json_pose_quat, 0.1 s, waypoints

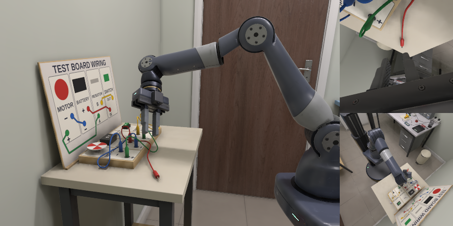R 586 -22 105, 0 66 -76, -80 -45 -39, 26. Base. Camera 552 686 349, -3 -97 -26, -100 3 1
{"arm": {"position": [0.586, -0.022, 0.105], "rotation": [0.312, -0.838, 0.419, 0.158], "gripper": 0.026}, "base": [0.000, 0.000, 0.000]}

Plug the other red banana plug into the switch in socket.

{"arm": {"position": [0.584, -0.003, 0.082], "rotation": [0.263, -0.776, 0.499, 0.283]}}
